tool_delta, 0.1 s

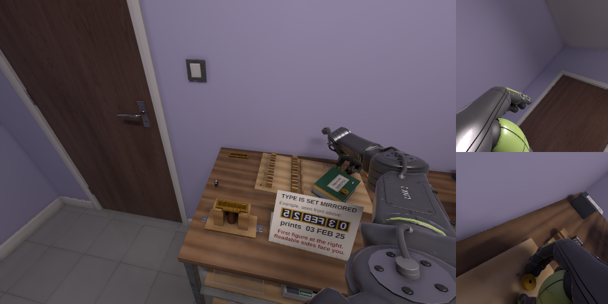R 513 550 605, 0 100 -1, 99 0 17, 33, tips 15 22 124, 24 70 126, 7 71 126, -10 40 66, -22 39 60. L -492 80 -24, 14 -12 98, 92 38 -8, 96, tips 15 12 123, 21 -106 124, 4 -106 125, -13 -107 122, -28 -104 102. Base. Head -33 36. Camera 573, 0 59 81, 100 0 0

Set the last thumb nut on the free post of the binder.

R500500502500500500499t500500500i500501500m500500500r499500500l501500499 L500500499500500500500 B500500500 E501500
